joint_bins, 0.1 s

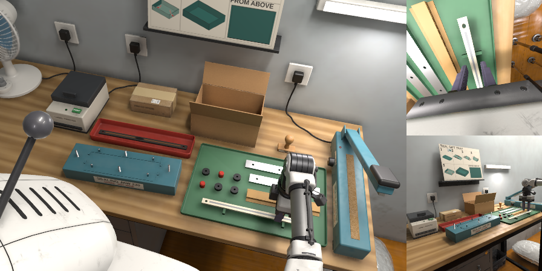R joints 91 98 -87 98 99 -92 -85, 628 -344 48, -1 1 -100, -100 -3 1, 30. Torso joints 503. Base. Camera 58 -219 945, 66 14 -74, 26 -97 5

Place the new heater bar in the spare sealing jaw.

128 128 128 128 128 128 128 70 128 128 128 128
